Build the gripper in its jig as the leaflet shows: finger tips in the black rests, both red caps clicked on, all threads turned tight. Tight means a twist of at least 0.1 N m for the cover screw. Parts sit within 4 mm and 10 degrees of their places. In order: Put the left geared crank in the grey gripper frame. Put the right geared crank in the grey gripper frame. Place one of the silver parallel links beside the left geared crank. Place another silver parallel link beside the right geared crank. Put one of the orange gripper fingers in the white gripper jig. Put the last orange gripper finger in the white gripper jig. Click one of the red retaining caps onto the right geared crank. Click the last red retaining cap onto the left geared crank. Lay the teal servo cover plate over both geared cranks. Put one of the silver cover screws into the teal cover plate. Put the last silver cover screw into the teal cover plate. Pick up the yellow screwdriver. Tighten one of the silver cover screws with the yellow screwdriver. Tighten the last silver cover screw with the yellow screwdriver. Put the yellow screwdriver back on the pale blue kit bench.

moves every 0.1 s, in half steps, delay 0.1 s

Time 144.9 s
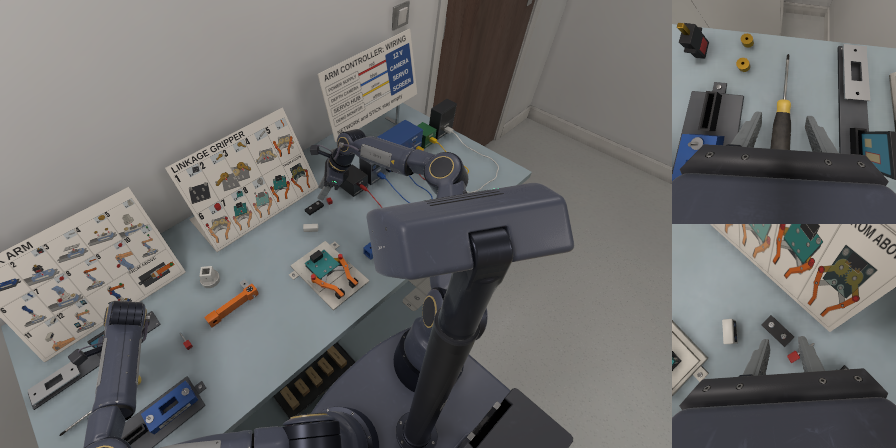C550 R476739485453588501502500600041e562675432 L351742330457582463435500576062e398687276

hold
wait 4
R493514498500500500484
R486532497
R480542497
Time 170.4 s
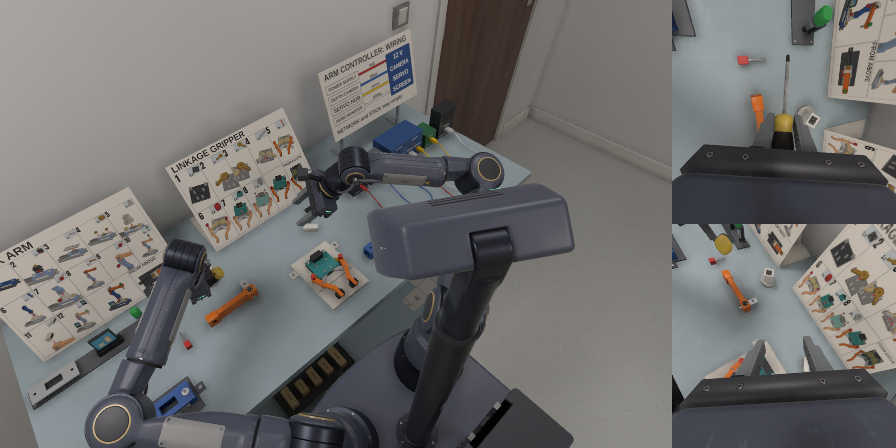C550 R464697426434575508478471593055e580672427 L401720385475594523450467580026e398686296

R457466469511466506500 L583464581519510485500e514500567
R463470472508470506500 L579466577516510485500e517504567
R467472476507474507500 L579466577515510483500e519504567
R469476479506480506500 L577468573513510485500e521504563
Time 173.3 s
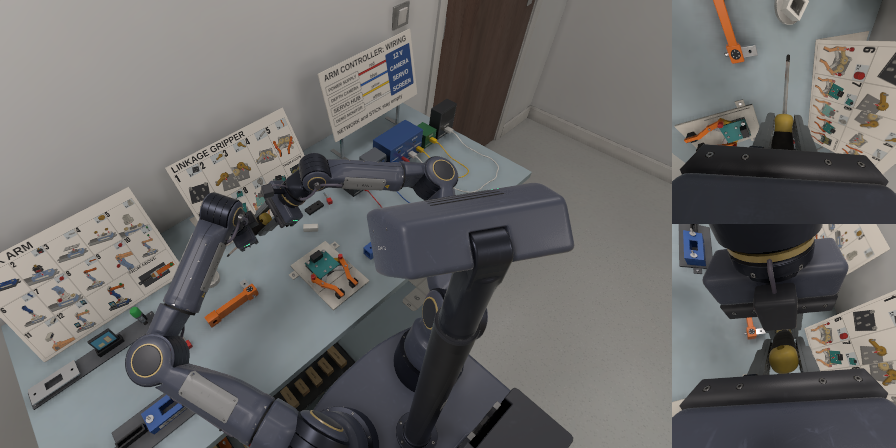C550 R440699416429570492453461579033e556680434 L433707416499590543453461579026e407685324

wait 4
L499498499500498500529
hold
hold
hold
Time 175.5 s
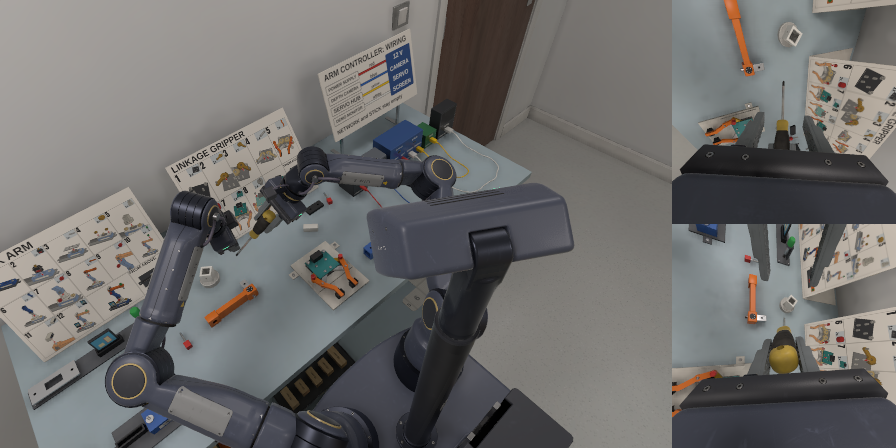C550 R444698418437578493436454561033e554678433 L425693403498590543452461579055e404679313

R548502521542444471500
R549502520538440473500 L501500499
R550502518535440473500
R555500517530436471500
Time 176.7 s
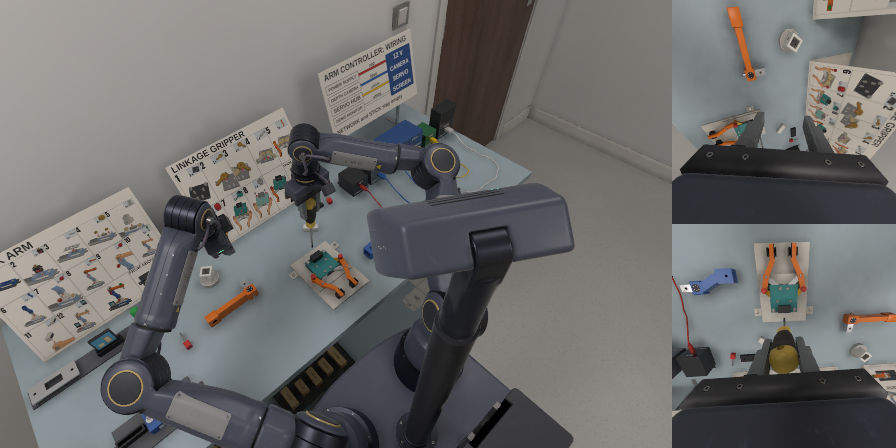C550 R475701429497600500431497428033e553662426 L423693401498590543452461579055e403679311

R518524505500496497500e514506503
R508512500
hold
hold
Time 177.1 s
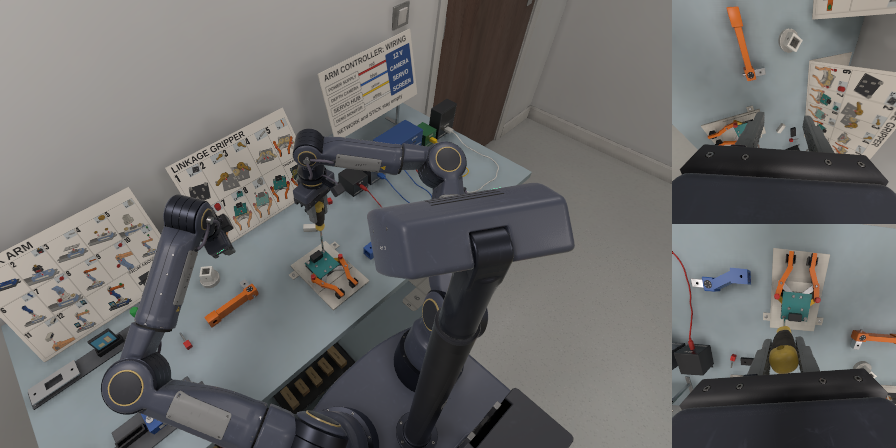C550 R479706430500600500437500422033e556662426 L423693401498590543452461579055e403679311

hold
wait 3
R499502501499468499500
R497506503500440497500
R499512501500452497500
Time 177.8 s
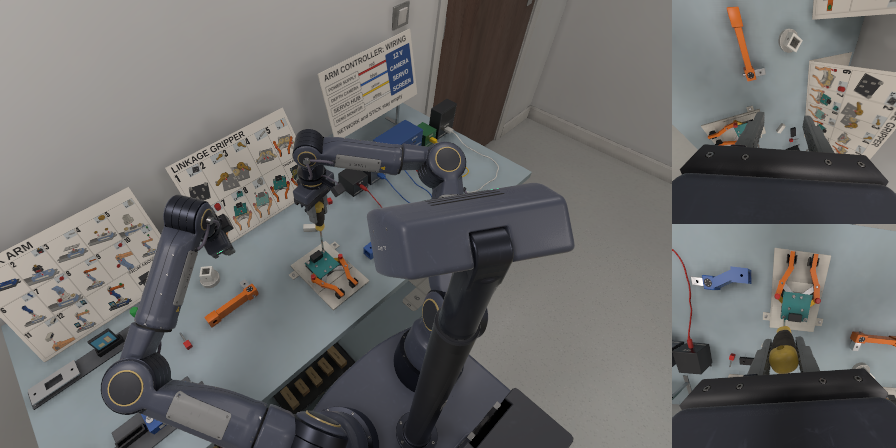C550 R479706430501600499443500418033e555662426 L423693401498590543452461579055e403679311

R501514499499490499500
R501512499500546500500
R501512499499594499500
R503512500499620499500
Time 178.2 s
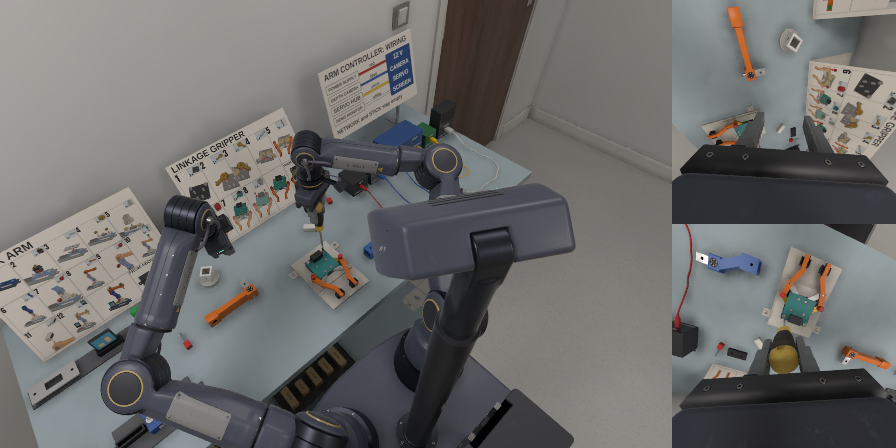C550 R478707430502600500451500413033e554663427 L424693401498590543452461579055e403679311

R501508499500622500500
R503508497500620500500
R501508499500624500500
R501508499499624501500e509480486
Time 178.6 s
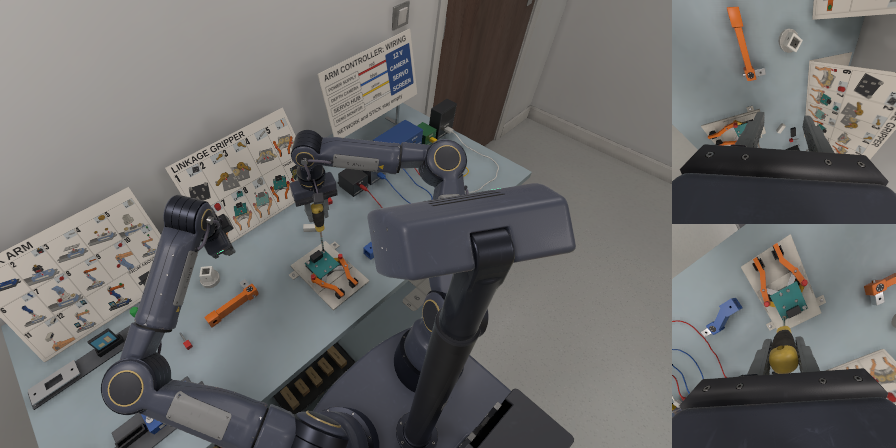C550 R479708431501600498402501479033e556658423 L423693401498590543452461579055e403679312

R501508499499622501500
R502508496499622501500
R502508496500620500500
R500508497500622500500
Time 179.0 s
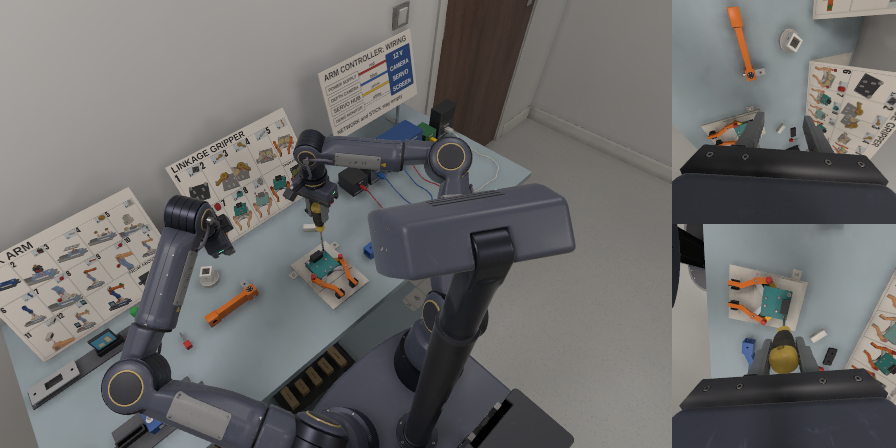C550 R479708431499600498422501563033e557652419 L423693401498590543452461579055e403679312

R500508497499626501500
R500508497500624503500
R500508497501624501500
R500508497500624500500
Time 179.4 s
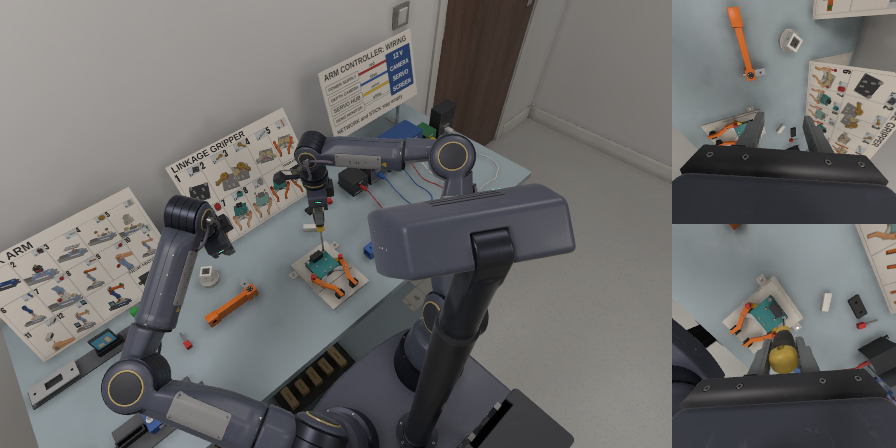C550 R479708430498600500496500600033e557646414 L423693401498590543452461579055e403679312

R500508497499622501500
R500510497500624503500
R500510497501622501500
R499510499500622500500e489490488
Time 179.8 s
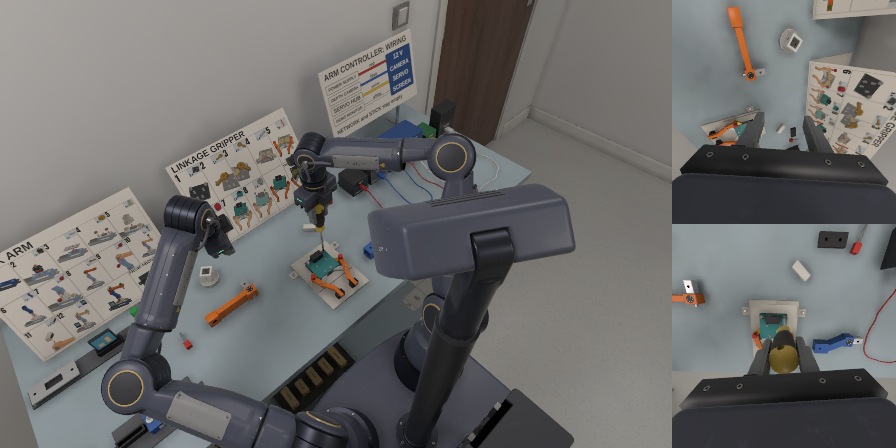C550 R479708430498600502575500566033e555641408 L423693401498590543452461579055e403679312

R500510500499624501500
R500510500500624503500
R499510499501622501500
R499510499501622501500
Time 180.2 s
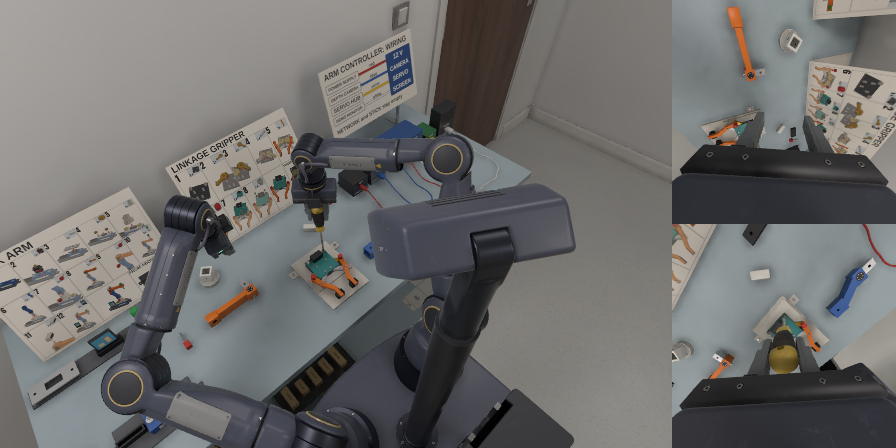C550 R479708430500600502599500485033e553638405 L423693401498590543452461579055e403679312

R500510500501624501500
R500510500500624503500
R500510500500618503500
R500510500501576501500
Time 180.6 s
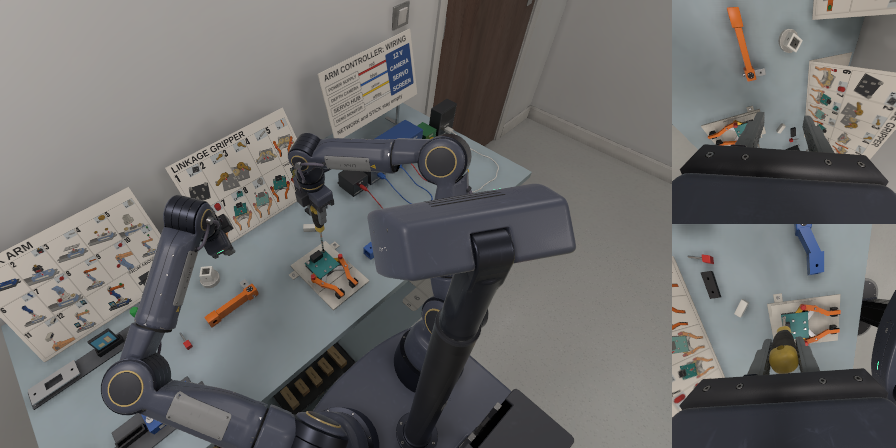C550 R479708430502600502553500415033e550636402 L423693401498590543452461579055e403679312

R500510500501530501500
hold
hold
hold
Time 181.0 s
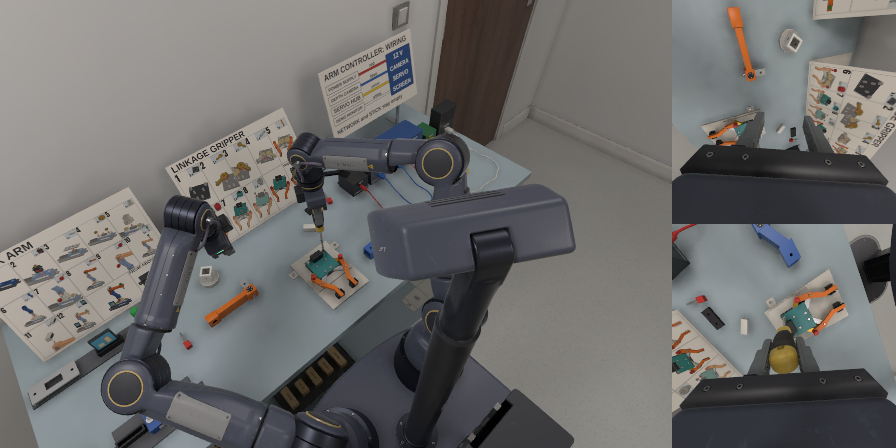C550 R479708430503600501523500403033e548635401 L423693401498590543452461579055e403679312

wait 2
R500498500500496503500
R500490500500484503500
R501488499501444501500
R503492497503404503500
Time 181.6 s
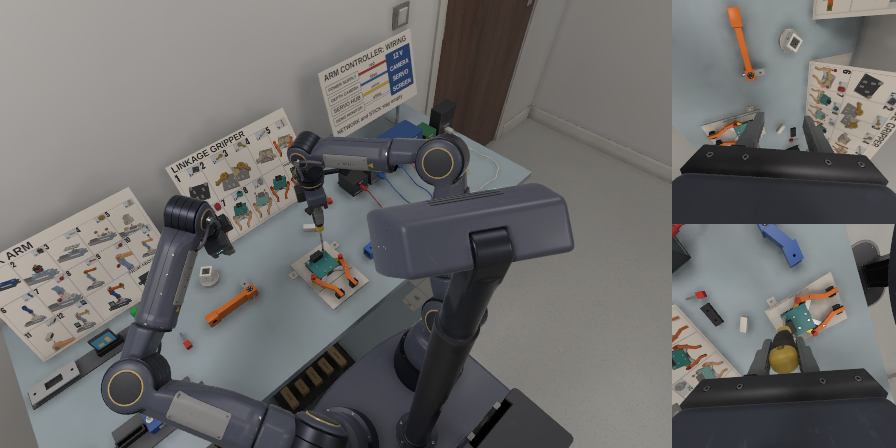C550 R478707431503600501532500405033e549635401 L423693401498590543452461579055e403679312

R503496497501384501500
R501498499500384500500
R501498499500380500500e514516523
R503500497500378500500
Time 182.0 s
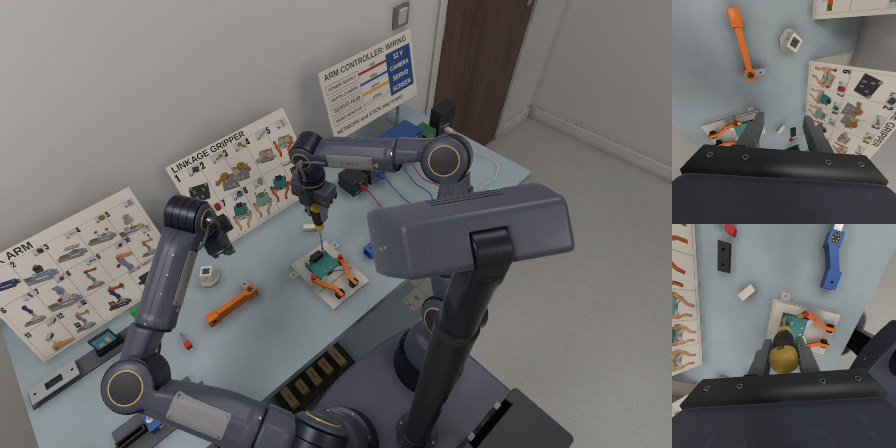C550 R478706430501600503591500458033e551636403 L423693401498590543452461579055e403679311

R504500499501380501500
R501498499501380501500
R501498499500380500500
R501498499500380500500
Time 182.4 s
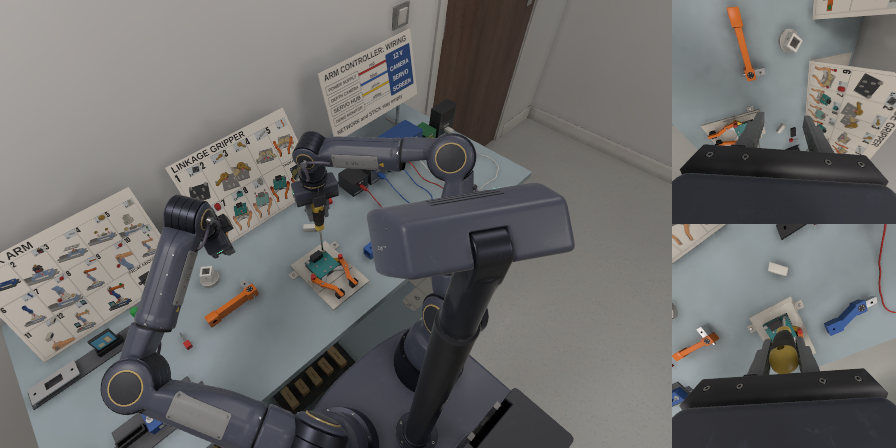C550 R479706430498600503590501543033e555639406 L423693401498590543452461579055e403679311

R501498499499380501500
R501498499500382500500
R501498499501382501500
R501500499501380501500
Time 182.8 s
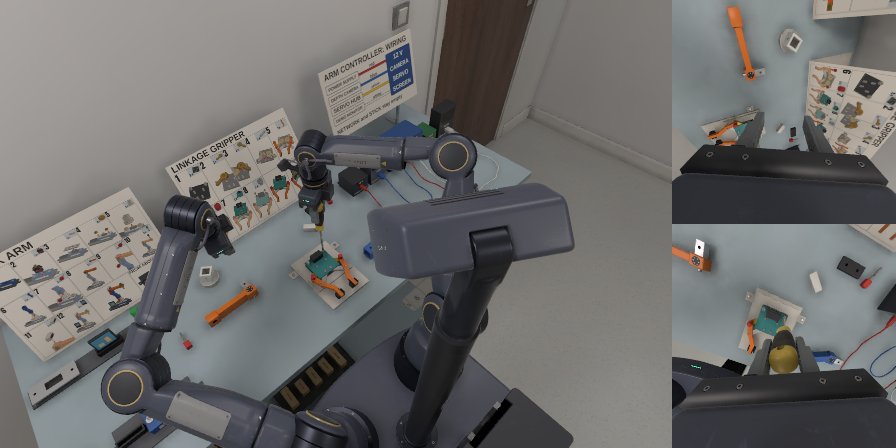C550 R479706430497600500526500596033e557643411 L423693401498590543452461579055e403679311

R501500499500378500500
R501498499500380500500
R501498499500382500500e498536530
R501498499500382500500
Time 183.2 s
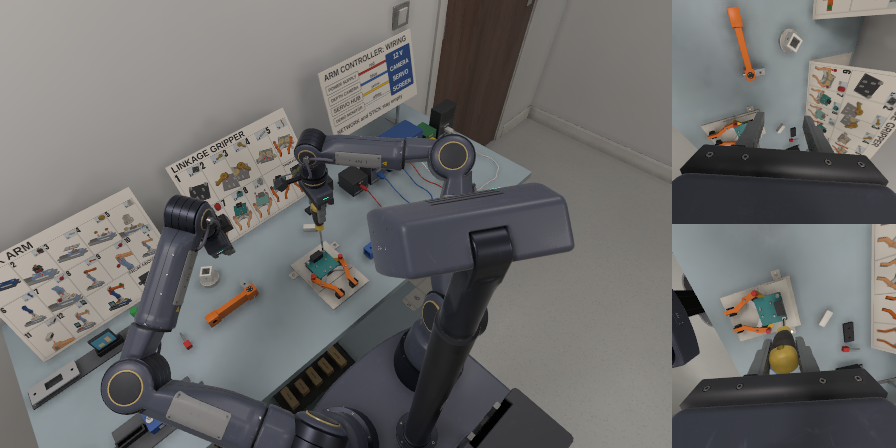C550 R479706431498600498442500581033e557648416 L423693401498590543452461579055e403679311

R500500500500380500500
R499498499500378500500
R500498497501382501500
R501498499501390501500
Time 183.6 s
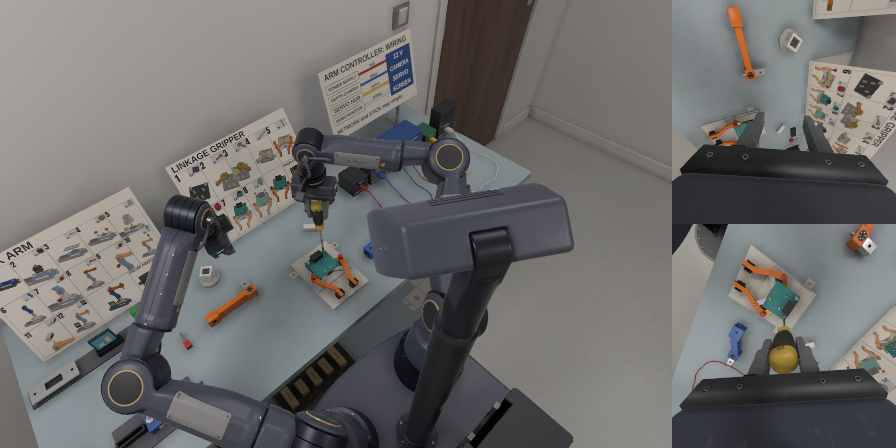C550 R478706431500600497400500508033e556655421 L423693401498590543452461579055e403679311

R503500497500430500500
R501498499500470500500
hold
hold
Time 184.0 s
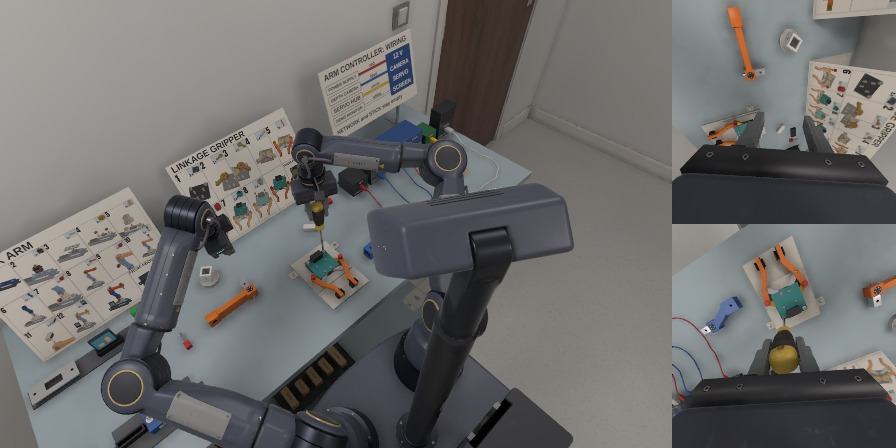C550 R479706431501600498406500466033e556658424 L423693401498590543452461579055e403679311

hold
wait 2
R502502496
R502506496
R503508497
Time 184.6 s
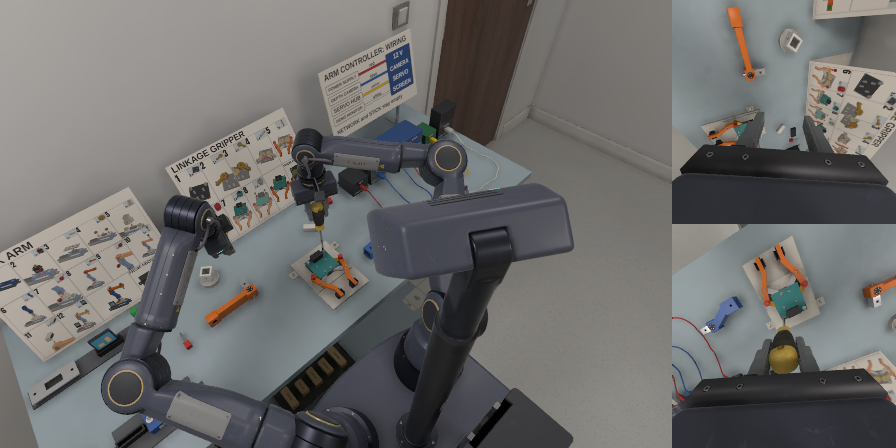C550 R479707430501600498406500466033e556658424 L423693401498590543452461579055e403679311

R501508499499508499500
R501506499500548500500
R501504499500594500500
R503504497500616500500
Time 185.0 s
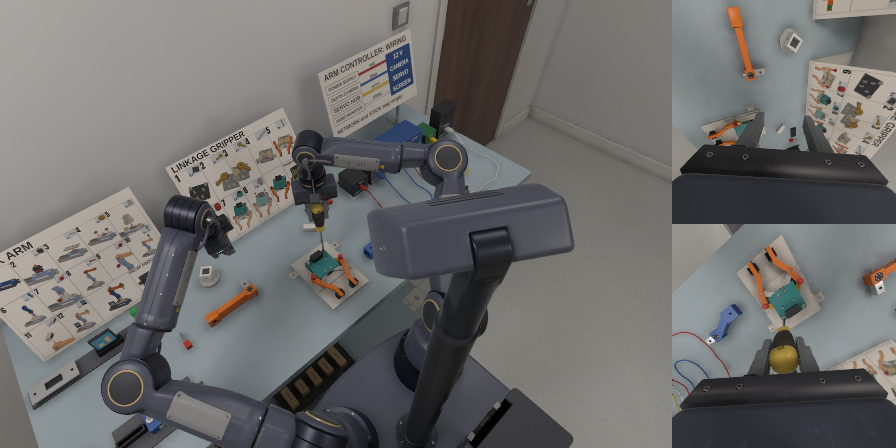C550 R479708430500600497401500489033e556658423 L423693401498590543452461579055e403679311

R500504497500620500500
R500504497500622500500
R501504499500622500500e502478482
R503504497500624500500
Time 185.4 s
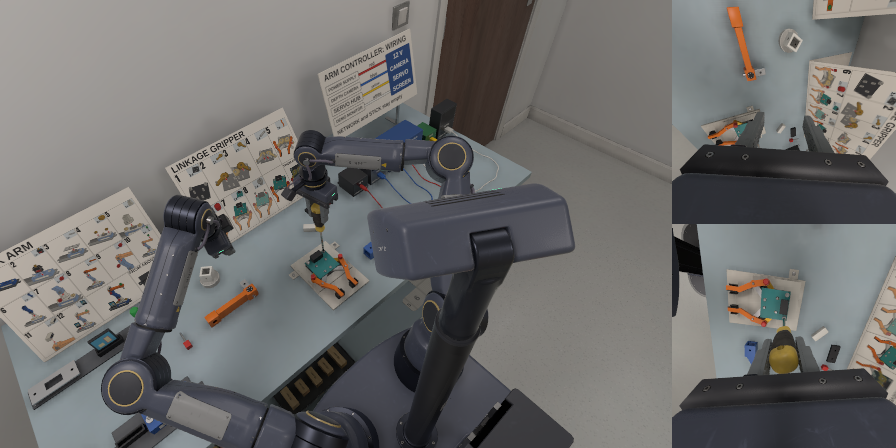C550 R479708430498600498427500568033e557651419 L423693401498590543452461579055e403679312

R503504497500624500500
R502504496500624500500
R500504497500622500500
R500504497499622499500
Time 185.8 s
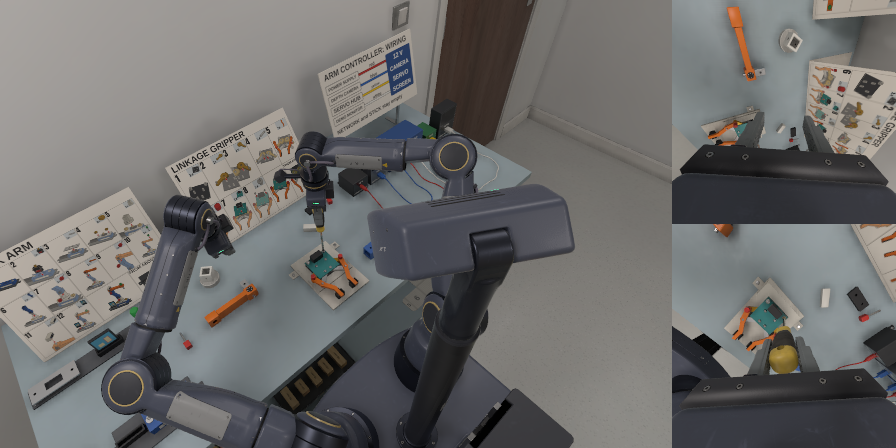C550 R479708430497600500507500600033e557646413 L423693401498590543452461579055e403679312

R500504497499620499500
R500504497500622500500
R502504496500622500500
R500504497500624500500
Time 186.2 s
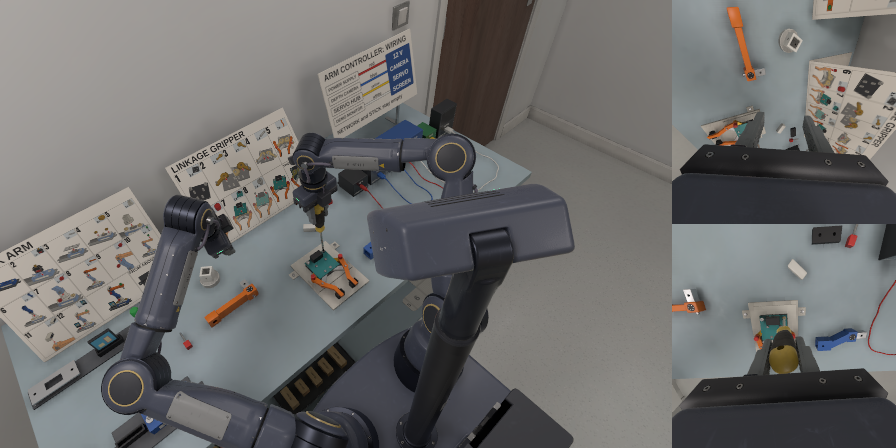C550 R479708430499600502581500559033e555641409 L423693401498590543452461579055e403679312

R500504497500622500500
R501504499500622500500
R501504499500626500500
R501504499500624500500e486494494
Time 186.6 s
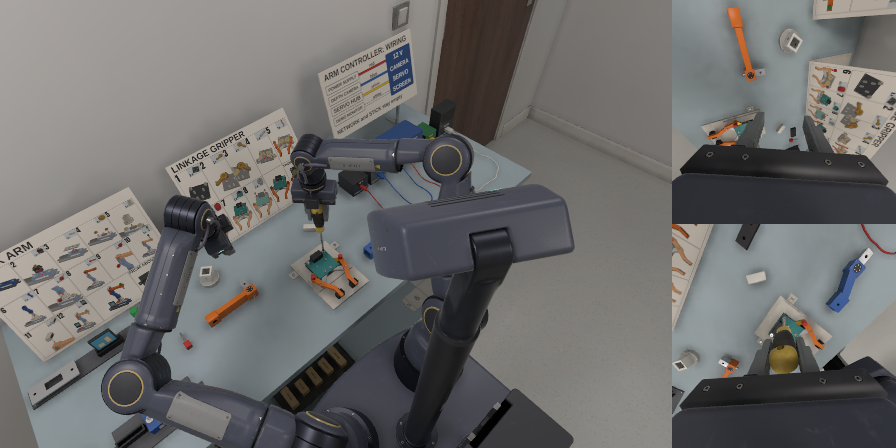C550 R479708430501600503597500476033e553638404 L423693401498590543452461579055e403679312

R500504497500624500500
R501504499500624500500
R500504500500616500500
R500504500500572500500
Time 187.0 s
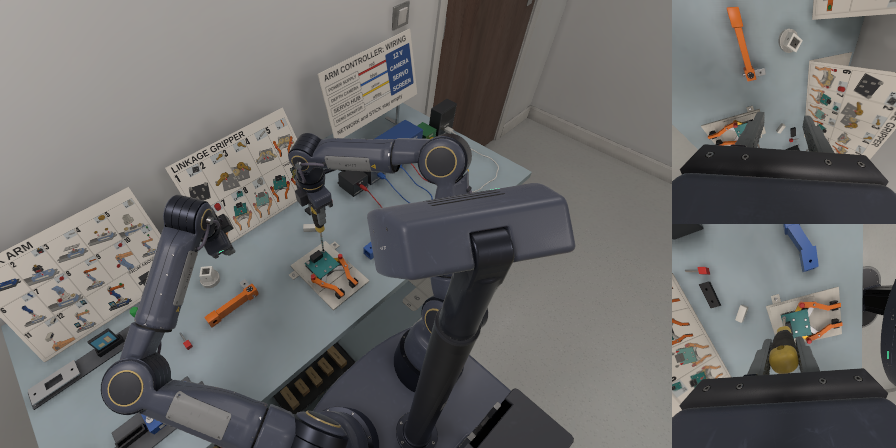C550 R479708430502600502543500410033e550636402 L423693401498590543452461579055e403679311

R501504499500530500500
hold
hold
R501498499499494501500
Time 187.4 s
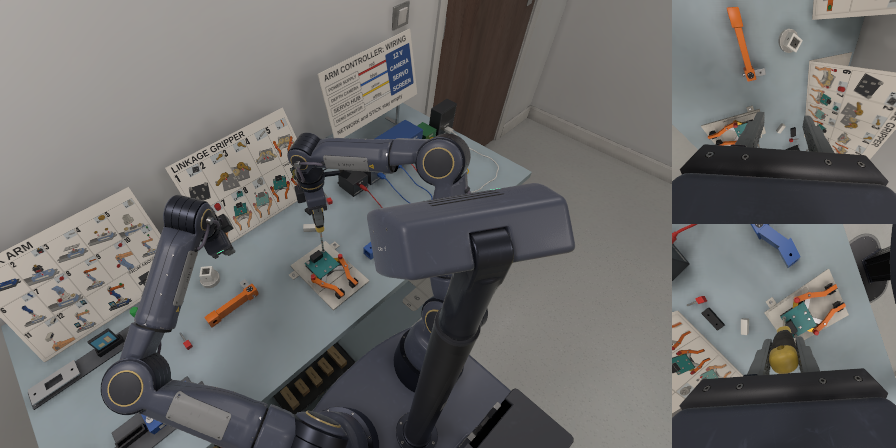C550 R479708430503600501522500402033e549635401 L423693401498590543452461579055e403679311

R501490499499482501500
R500490497500444500500
R502492496500404500500
R503498497500384500500
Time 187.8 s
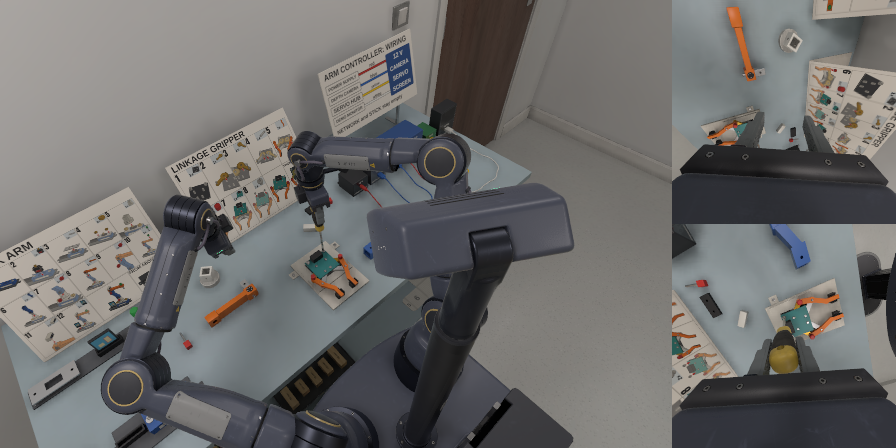C550 R478707430502600501548500412033e550635401 L423693401498590543452461579055e403679311

R501498499500382503500
R501498499500378503500
R503498497500380500500
R503500497500380500500
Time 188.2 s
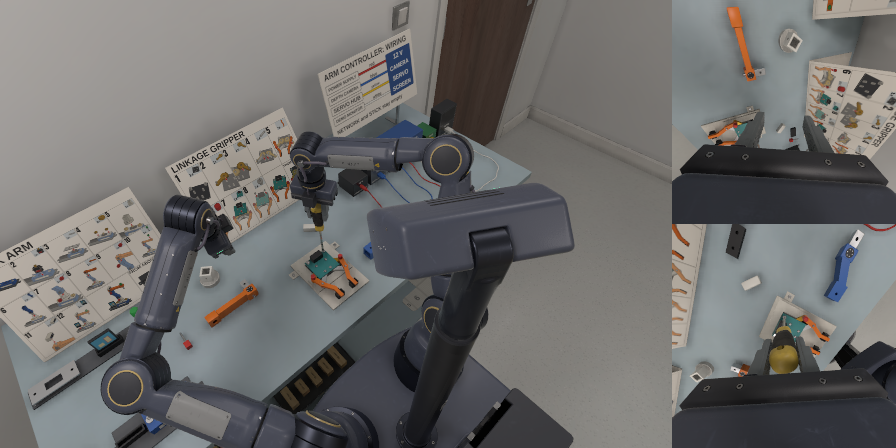C550 R479707430500600502598500479033e552637404 L423693401498590543452461579055e403679311

R501500499500378500500
R503498500500382503500
R501498499500380503500
R501498499501378501500e511526529
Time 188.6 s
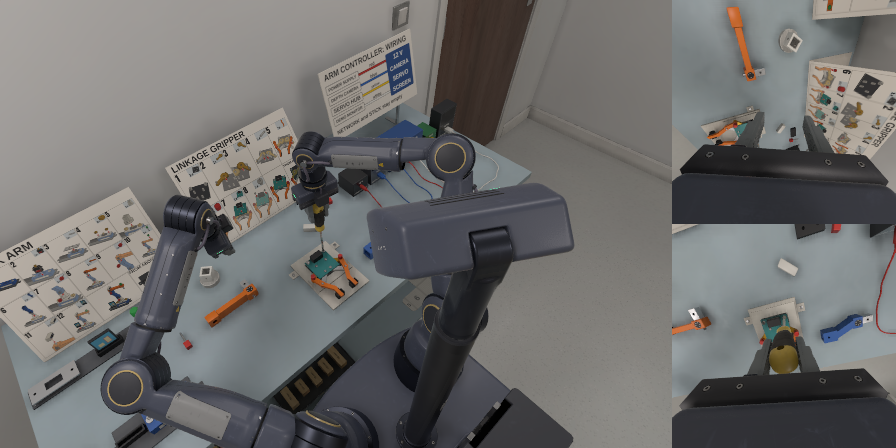C550 R479707430498600502579500561033e555640407 L423693401498590543452461579055e403679311

R501498499500380500500
R503498500500378500500
R501498499499380501500
R501498499499378501500
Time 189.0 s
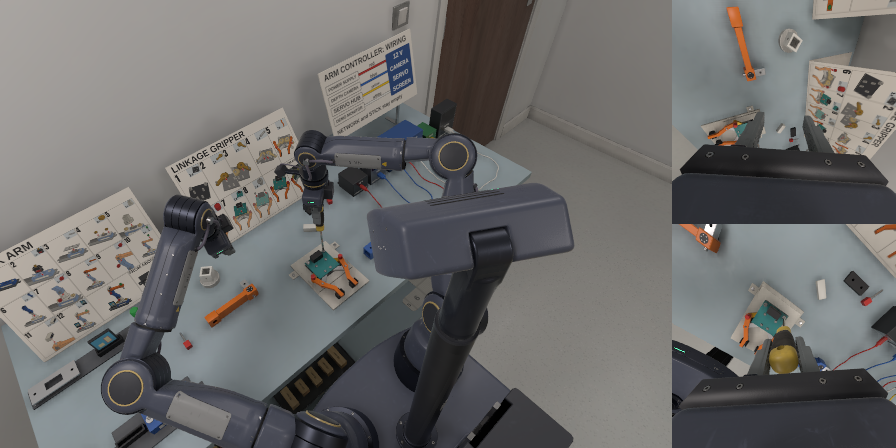C550 R479707430498600500504500600033e557644412 L423693401498590543452461579055e403679311

R501498499500380500500
R501498499501380501500
R500498497500380500500
R501500499500378500500
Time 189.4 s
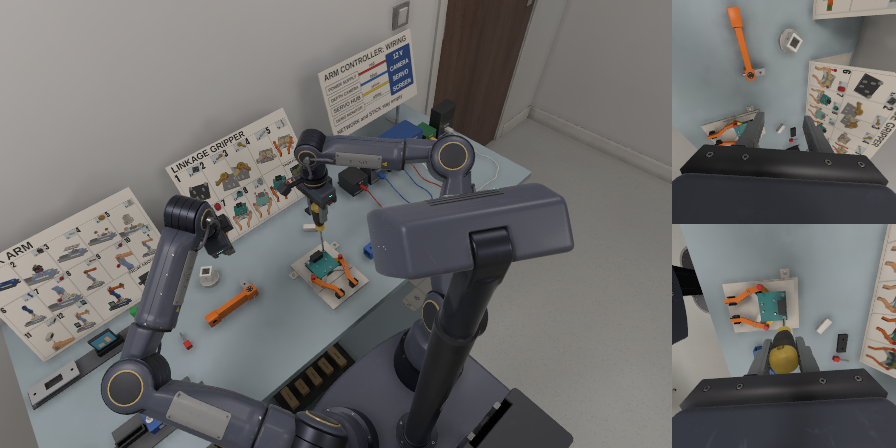C550 R479707430498600498427500568033e558650417 L423693401498590543452461579055e403679311

R500500500500378500500
R501498499499380501500
R500498497499390501500
R500498497500430500500
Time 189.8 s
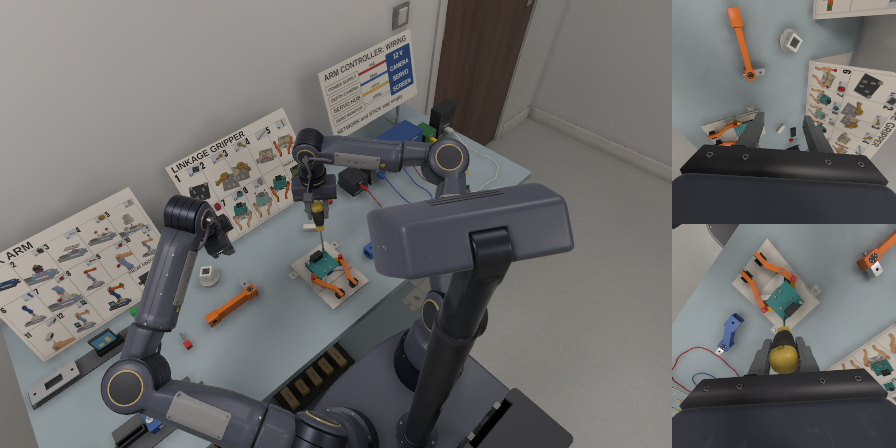C550 R479707430500600497401500488033e556656422 L423693401498590543452461579055e403679311

R501498499500472500500
R501498499500494500500 L500498497
hold
hold
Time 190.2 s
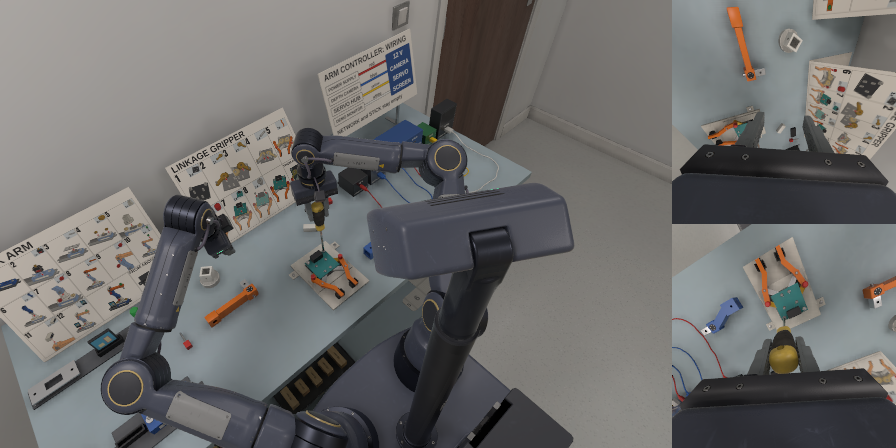C550 R479707431501600497406500466033e556658424 L423693401498590543452461579055e403679311

R500506497
R502512496503508500500
R503510497503550500500
R501502499501594501500
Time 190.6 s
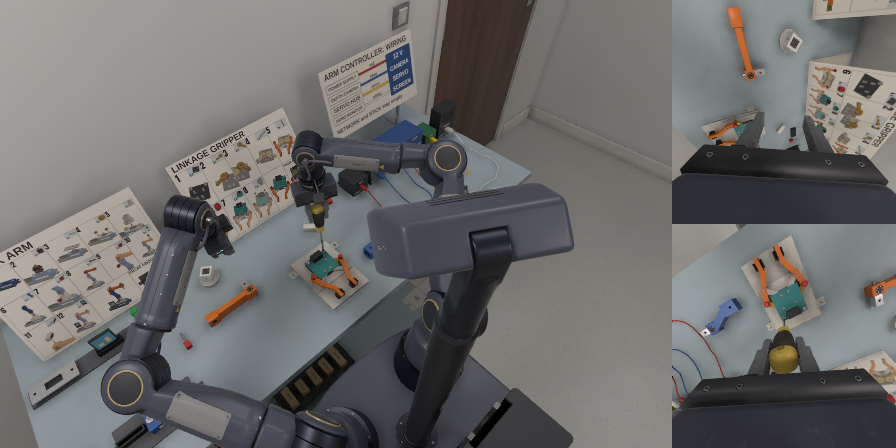C550 R479708430501600498404500471033e556658424 L423693401498590543452461579055e403679311

R503502500500618500500e505478485
R501504499500622500500
R501504499500622500500
R501504499500624500500
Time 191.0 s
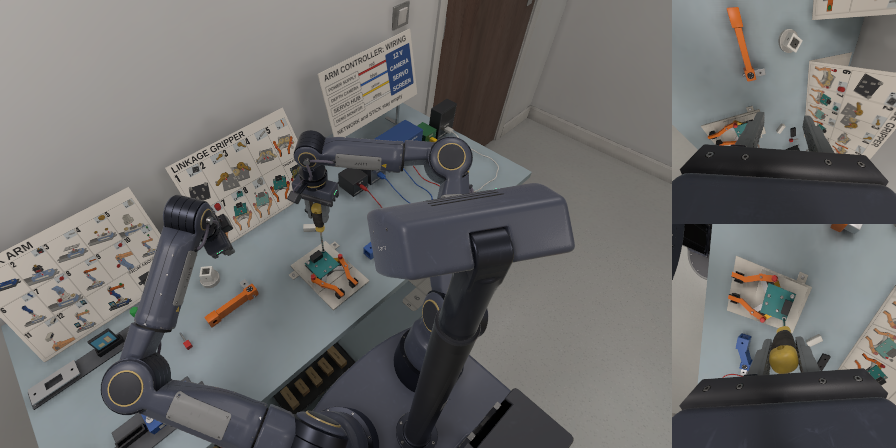C550 R479708430499600498414500552033e557653420 L423693401498590543452461579055e403679311

R501504499500622500500
R503504497500624500500
R503504497500624500500
R502504496500622500500
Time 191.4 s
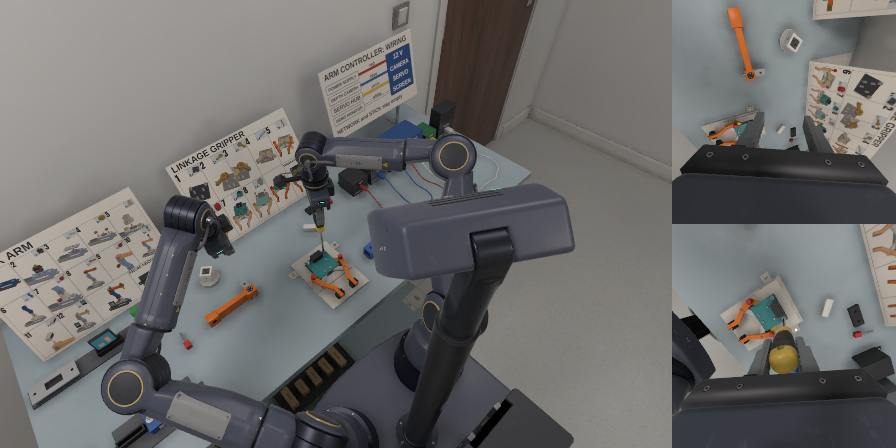C550 R479708430497600500485500599033e558647415 L423693401498590543452461579055e403679311

R500504497500622500500
R500504497500624500500
R500504497500624500500
R500504497500622500500e488488487
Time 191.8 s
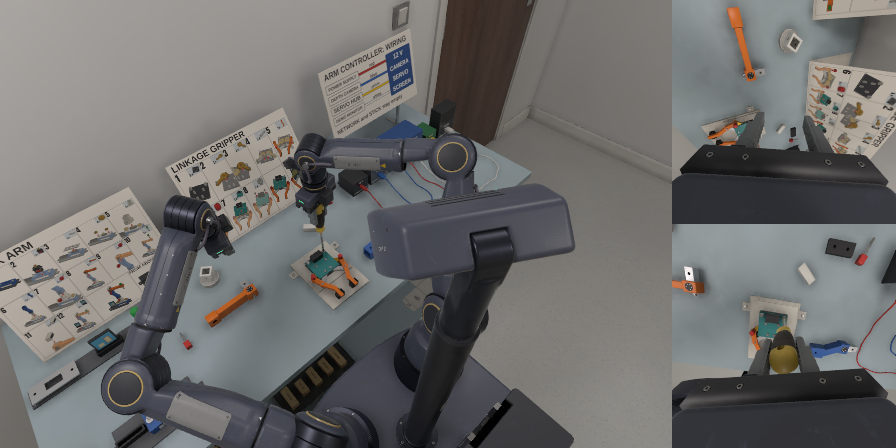C550 R479708430498600502567500575033e556642409 L423693401498590543452461579055e403679311

R501504499500622500500
R501504499500622500500
R501504499500622500500
R501504499500622500500
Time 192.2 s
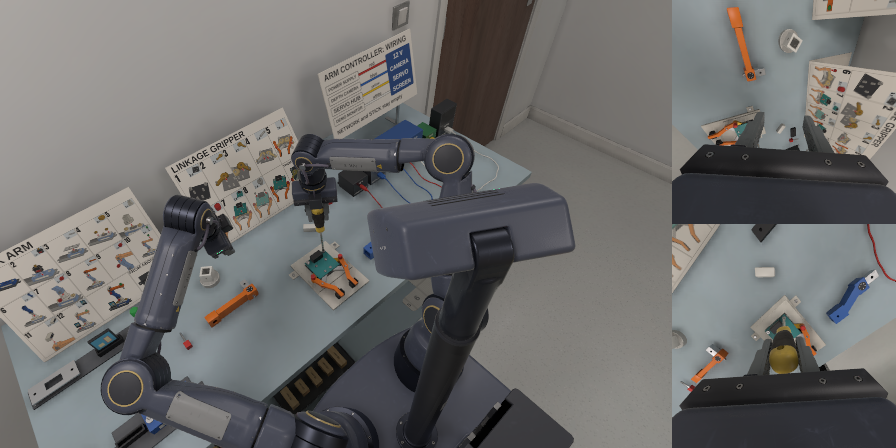C550 R479708430500600503600500497033e554638406 L423693401498590543452461579055e403679311

R501504499500624500500
R501504499500624500500
R501504499500624500500
R501504499500616500500
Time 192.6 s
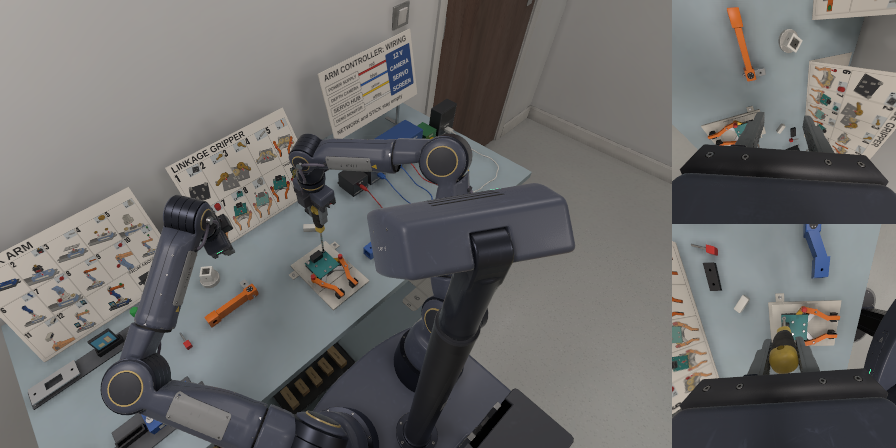C550 R479708430502600502562500421033e551636402 L423693401498590543452461579055e403679311

R501504499500576500500
hold
R501504499
hold
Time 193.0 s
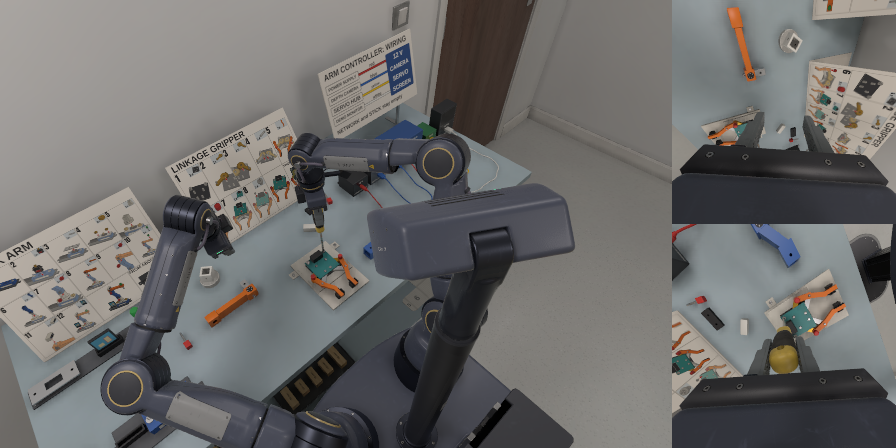C550 R479708430503600501522500402033e549635400 L423693401498590543452461579055e403679311

hold
R501496499500496500500
R501490499500482500500
R501490499501444501500
R500494497501404501500
R503498497500386500500
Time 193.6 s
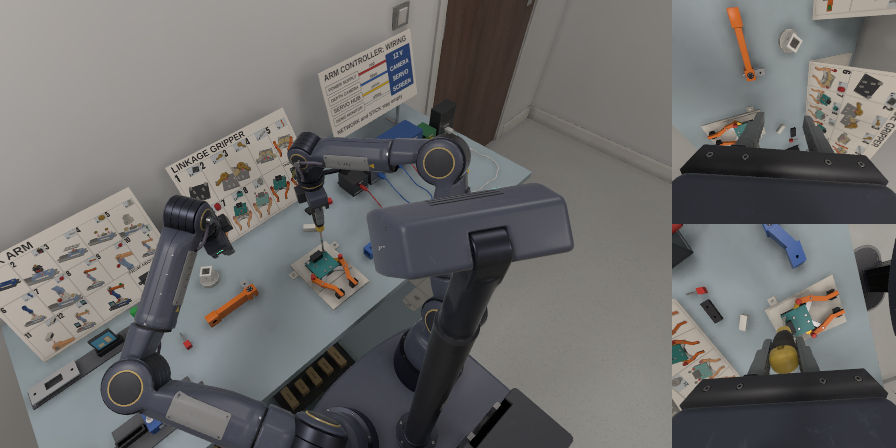C550 R479707430502600502540501408033e550635401 L423693401498590543452461579055e403679311

R503498497500380500500
R501498499500380500500e515516522
R501498499500378500500
R501500499500380500500
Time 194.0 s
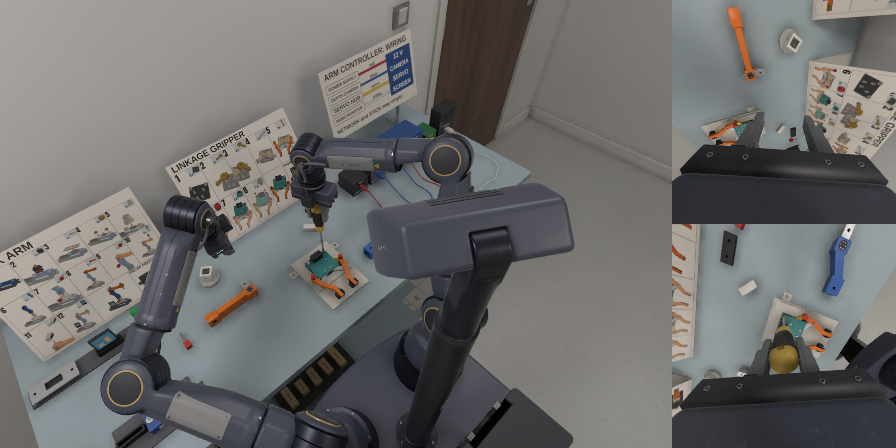C550 R479707430501600503595500469033e552637404 L423693401498590543452461579055e403679311

R503498497500382500500
R503498497500380500500
R503498500500378500500
R501498499499382501500
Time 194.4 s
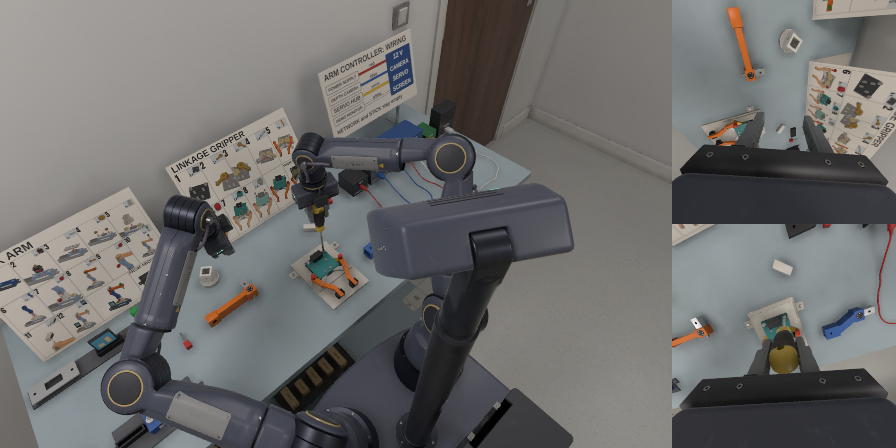C550 R479707430499600503585500553033e555640407 L423693401498590543452461579055e403679311

R501498499499382501500
R501498499500382500500
R501498499501380501500
R501498499500378500500
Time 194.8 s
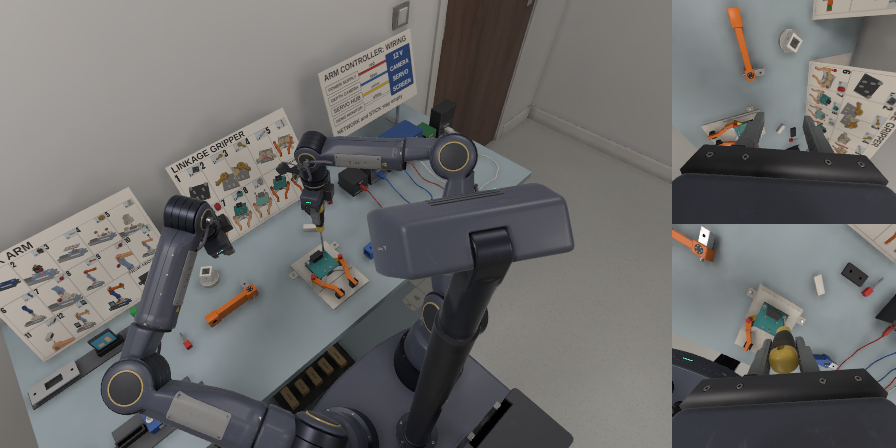C550 R479707430498600501516500599033e557644412 L423693401498590543452461579055e403679311

R503500500500380500500
R500500500500382500500e498536532
R501498499500382500500
R501498499500382500500
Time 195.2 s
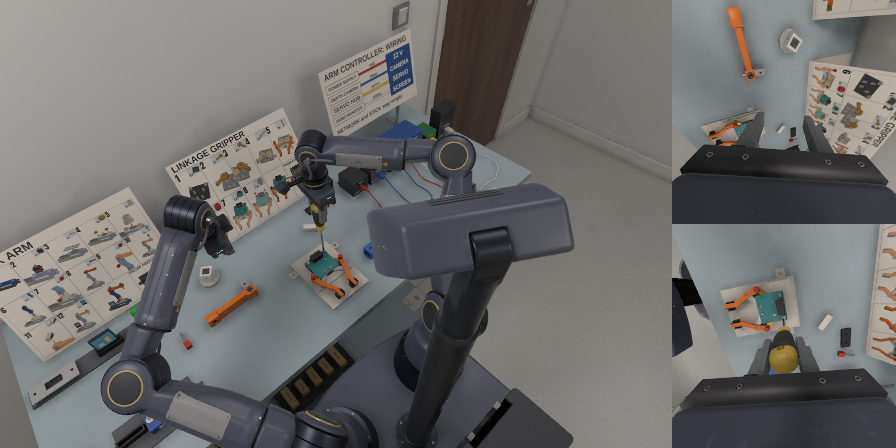C550 R479707430498600499434500575033e558650417 L423693401498590543452461579055e403679311

R500498497500380500500
R500498497500378500500
R501498499500388500500
R501500499500428500500
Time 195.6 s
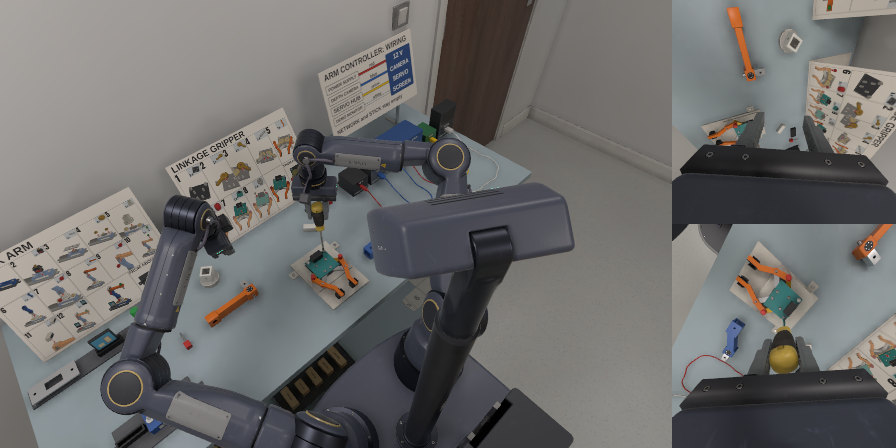C550 R479707430500600498400500498033e557656422 L423693401498590543452461579055e403679311

hold
R500498497
hold
R501498499500500500500
